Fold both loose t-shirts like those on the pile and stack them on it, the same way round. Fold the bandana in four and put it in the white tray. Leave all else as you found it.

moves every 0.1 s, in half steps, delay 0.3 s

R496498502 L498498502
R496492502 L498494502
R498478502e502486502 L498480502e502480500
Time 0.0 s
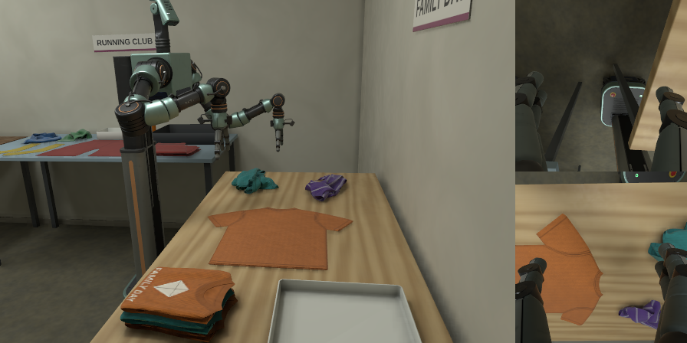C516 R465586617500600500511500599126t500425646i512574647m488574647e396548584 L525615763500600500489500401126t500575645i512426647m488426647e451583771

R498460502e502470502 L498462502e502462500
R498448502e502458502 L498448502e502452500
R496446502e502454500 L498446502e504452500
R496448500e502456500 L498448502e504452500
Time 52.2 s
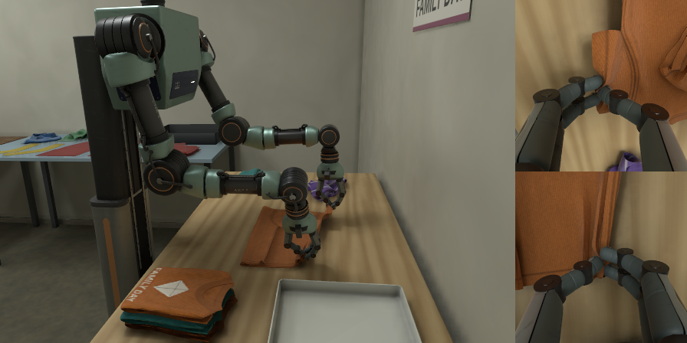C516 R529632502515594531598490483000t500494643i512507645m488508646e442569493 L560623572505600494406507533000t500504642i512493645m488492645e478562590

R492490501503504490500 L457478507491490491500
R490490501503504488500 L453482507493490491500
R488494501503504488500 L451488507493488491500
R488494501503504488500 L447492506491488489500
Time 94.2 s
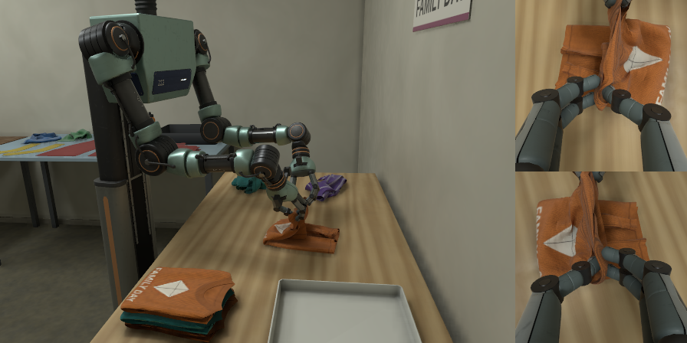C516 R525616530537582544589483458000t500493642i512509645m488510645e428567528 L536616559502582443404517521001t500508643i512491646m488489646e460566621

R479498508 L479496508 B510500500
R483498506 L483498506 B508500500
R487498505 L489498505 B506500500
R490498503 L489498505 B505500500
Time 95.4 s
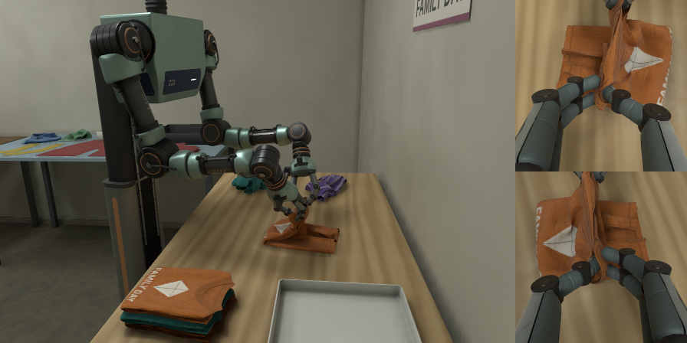C516 R525616530536582544589484458000t500493642i512509645m488510645e428569529 L537616559502582443404517521001t500508643i512491646m488489646e460568620

R515506496497496508500 L515506494508504505500
R515508496497496510500 L515510496508504505500
R515508496497496510500 L513508495508504505500
R513508495497496508500 L511508495508504505500
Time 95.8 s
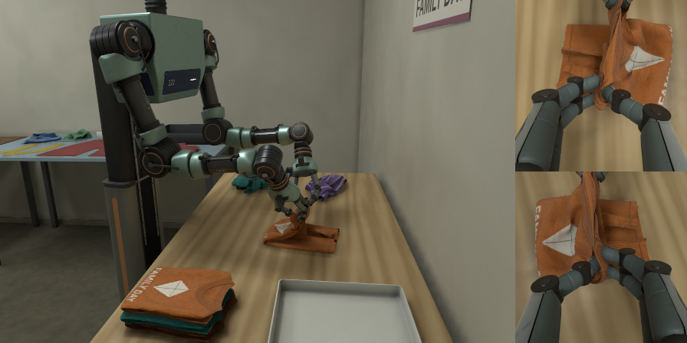C516 R526616529534583544590485459000t500493642i512508645m488510645e431568528 L538616559500583445404515523001t500508643i512491646m488489646e463568619

R511508495497496508500 L511508495508506505500
R511508495497496508500 L511510495508506505500
R513510495495496508500 L513510495508504505500
R513510495495496508500 L513508495508504505500
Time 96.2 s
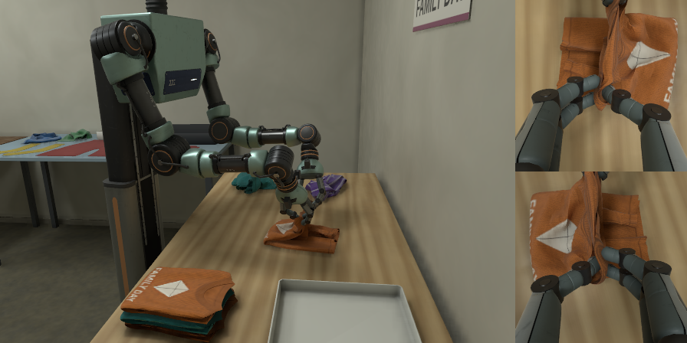C516 R530619528527586544592490462000t500493642i512508645m488510645e437566526 L541619558495586449404510526001t500508643i512491646m488489646e469566616

R512510497495496510500 L513508495508504505500
R512510497495496510500m500484493 L511510495510504503500
R512512497495496510500 L511512495510502503500
R512512497495498510500 L511512495510502503500
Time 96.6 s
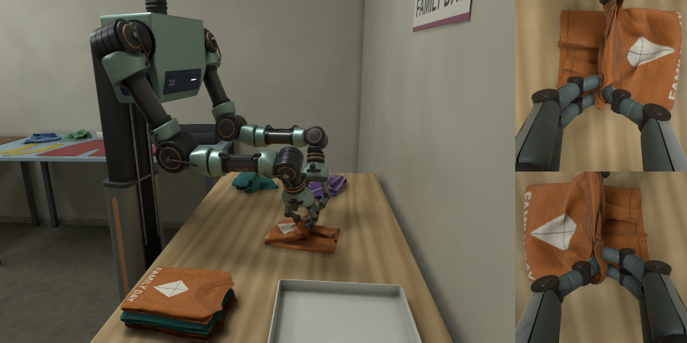C516 R532621527522588542593494464000t500493642i512508644m488510645e443563524 L543621557491588454405505530001t500508643i512491646m488489646e476563614

R510512497495498510500 L510512497510504505500
R510514497495496510500 L508514497510504505500
R510514497495496510500 L510514497512504503500
R510514497495496510500 L509514495512502503500
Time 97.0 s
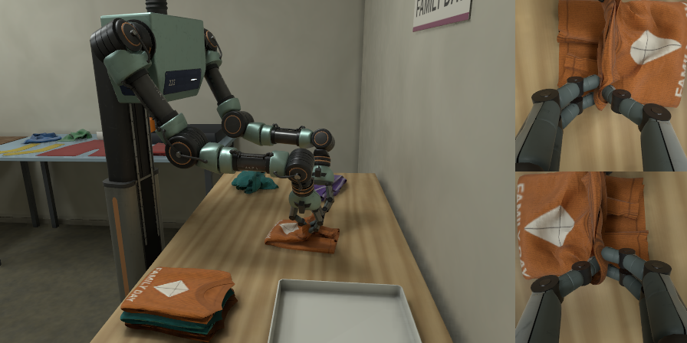C516 R535624526513591539594500467000t500493643i512508644m488510645e451560523 L546624556487591461405500532001t500508643i512491646m488490646e482559611

R510514497493498509500i500486494 L511514495510502503500
R508514497493498509500 L508514497510502503500
R504508498 L504508500506502503500
hold
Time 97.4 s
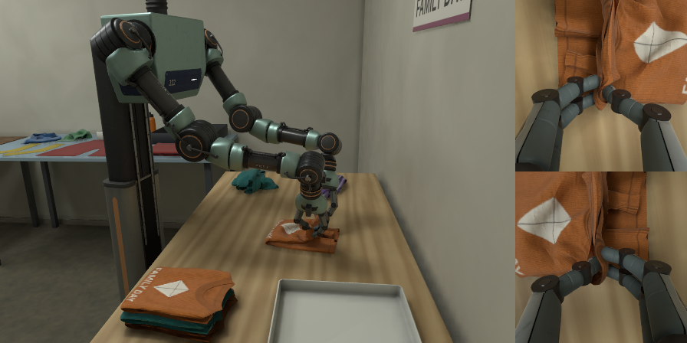C516 R538628526505593536595506470000t500493642i512508644m488509645e458554521 L549627555482593468406494535001t500508643i512491646m488490646e489554607

hold
hold
hold
hold
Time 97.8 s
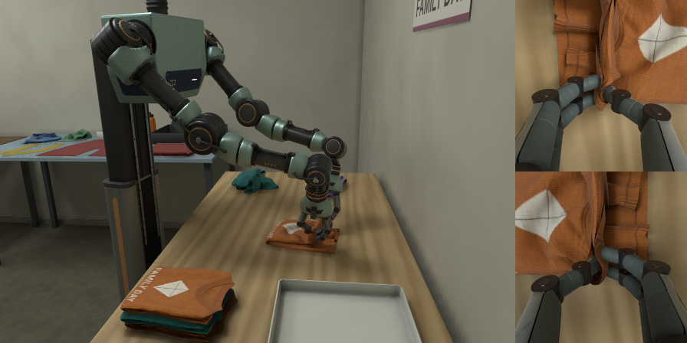C516 R539630525501594534595510470000t500493643i512508644m488509645e463550520 L550630554480594473407490535001t500508644i512491646m488490646e494549605

hold
hold
hold
R498496500500500496500t500517491i500487494m500485493 L498496500498500496500t500494498m500507498
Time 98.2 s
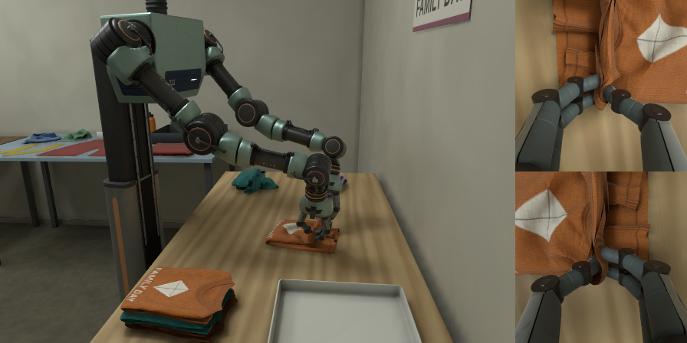C516 R539630525501594534595509470000t500493643i512508644m488509645e463550520 L550630555480594473407490535001t500508644i512491646m488490646e494549606

R498496500499502494500t500515492i500489495m500486494 L498498500497498494500t500495498i500505498m500506498
R498498500499502492500t500510495i500492497m500490496 L498498502497498494500t500497499i500503499m500504499
R500498500499502492500t500499500i500501500m500499499 L500496502497498494500t500503500i500497500m500499499
R502498498499504492500t500492503i500506502m500505501 L502496502495496493500t500507501i500494501m500496500
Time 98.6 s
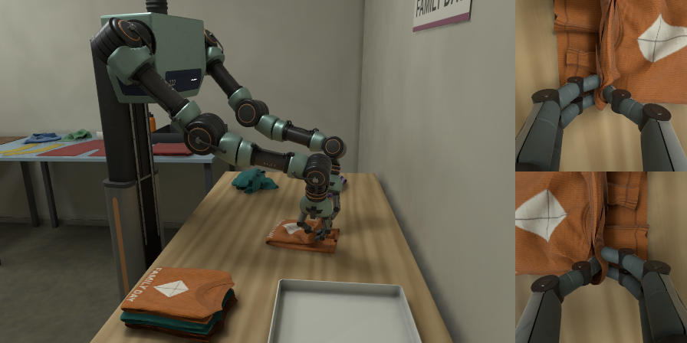C516 R539630525502594534595509470000t500493643i512508644m488509645e463551520 L550630554481594472407491535001t500508644i512491646m488490646e494550606

R502498496499504492500t500489503i500508502m500507501 L504498500495496493500t500508502i500494501m500495501
R504498496499502492500t500488503i500510502m500510502 L504500500497498494500t500509502i500493501m500493501
R504498496499502492500t500493501i500506501m500506501 L506498499497498492500t500506501
R504498498499502492500t500495500i500505500m500505500 L506498499495496491500t500505500i500495500m500495500
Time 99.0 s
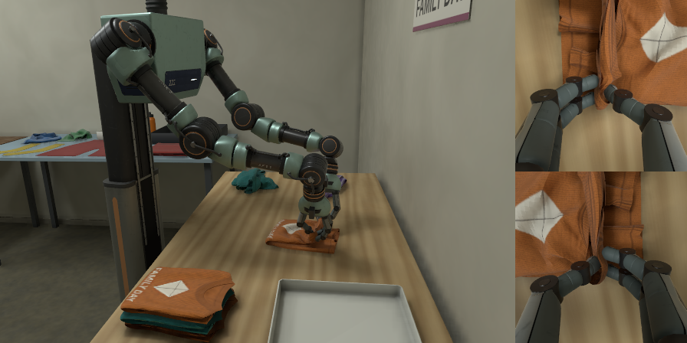C516 R540630525508594533595503468002t500491643i512510645m488510645e459554521 L551630554486594469406497534006t500511644i512489646m488488646e490553607

R504498498499504492500i500503500m500503500 L506498499495496491500
R508496497497504488500 L508498499495496489500i500497500m500498500
R508498497496506485500t500498500i500502500m500502500 L508496499495496487500t500502500i500497500m500498500
R511498495496506485500m500502500 L510496497496494485500i500498500
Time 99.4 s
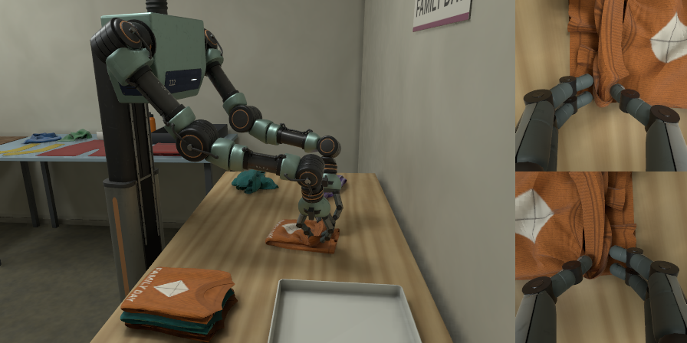C516 R541630524514594532594497467021t500480646i512518647m488518647e457555521 L552630554491594466405503532021t500520646i512482647m488482647e488555608

R513496493496506485500t500498500i500502500m500502500 L513496495494494485500t500502500i500498500m500498500
R515496494494506485500 L515496496494494485500
R515496494494506483500i500502500m500502500 L517496496494494483500m500498500
R515496494496506483500t500499500 L517496496496494483500t500501500i500499500
